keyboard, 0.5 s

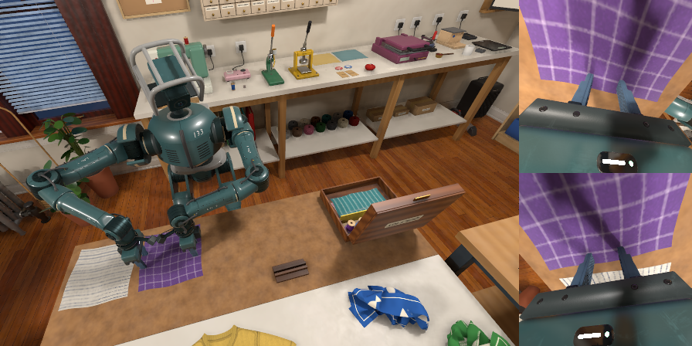R -492 848 437, 0 100 -1, 23 -1 -97, 44. L -305 848 480, 1 100 0, -23 0 97, 43. Base. Camera 864, -4 69 72, 100 6 0

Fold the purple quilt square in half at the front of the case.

R> f5 x40 L> f5 x10
